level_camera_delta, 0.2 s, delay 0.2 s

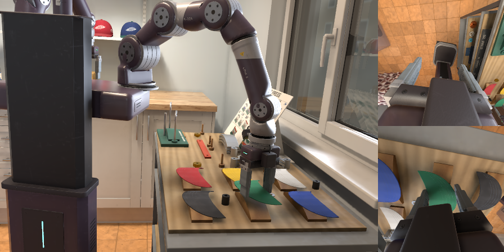R 205 376 868, 0 100 0, -89 0 -45, 66. L -428 164 1478, 0 100 0, 99 0 -13, 94. Base. Camera 455, 1 24 97, 100 -6 0

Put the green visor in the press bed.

R454478585500449500490 L500500501500500500500 B500500500
